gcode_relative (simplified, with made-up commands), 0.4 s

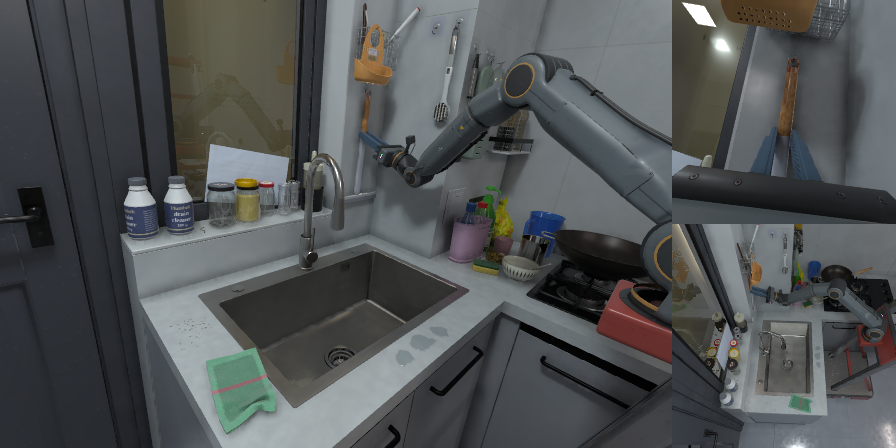R 928 -228 653, 93 0 37, 0 -100 0, 24. Camera 104 686 720, 68 -66 -33, -68 -73 8

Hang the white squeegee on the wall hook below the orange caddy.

G91 G1 X4.6 Y0.4 Z-9.2 A0.0 B-0.3 C0.0 S0.0
